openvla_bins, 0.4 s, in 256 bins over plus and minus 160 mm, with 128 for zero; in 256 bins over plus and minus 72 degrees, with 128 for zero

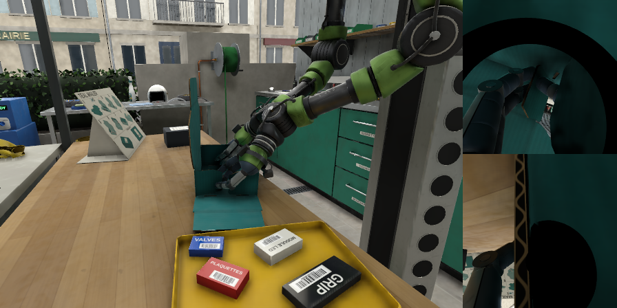R -39 17 927, -71 69 14, 9 29 -95, 4, tips 0 -11 142, 12 10 143, -12 10 145. L -32 81 707, -73 59 33, 5 53 -84, 0, tips 0 3 143, 12 -12 149, -12 -11 147. Base. Camera 316, -2 -96 -29

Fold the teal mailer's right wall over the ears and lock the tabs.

130 129 130 128 128 134 1 128 122 132 128 131 130 128 133 131 128 128 128 128 128 128 0 128 128 128 128 128 128 128 128 128 128 128 128
